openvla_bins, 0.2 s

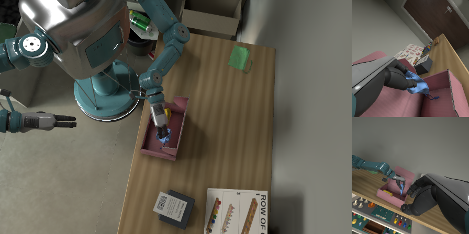R -368 9 857, 38 1 92, 92 12 -38, 32, tips 15 23 125, 21 70 125, 4 70 126. L -57 69 1019, 9 71 70, -32 -64 70, 0, tips 15 -42 125, 22 -54 126, 4 -46 125. Base. Camera 1919, 8 -30 -95

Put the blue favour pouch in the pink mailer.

128 128 128 128 128 128 85 128 128 128 128 128 128 128 128 128 128 132 150 131 126 127 0 128 128 128 128 128 128 128 128 128 128 128 128
